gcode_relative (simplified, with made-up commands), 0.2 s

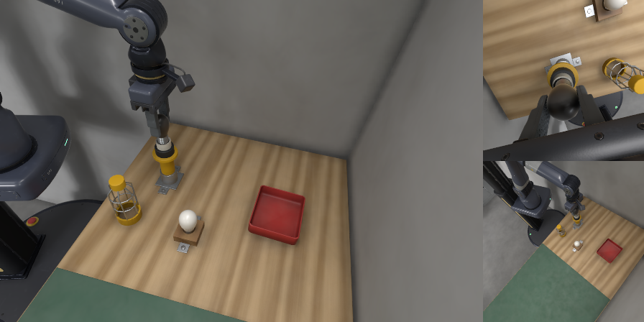R 497 -63 194, 0 0 -100, -30 -95 0, 38. Camera 614 -573 604, 10 69 -72, 99 -7 7

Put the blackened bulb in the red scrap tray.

G91 G1 X4.6 Y-2.0 Z12.8 A-0.2 B-0.1 C-0.2 S33.5
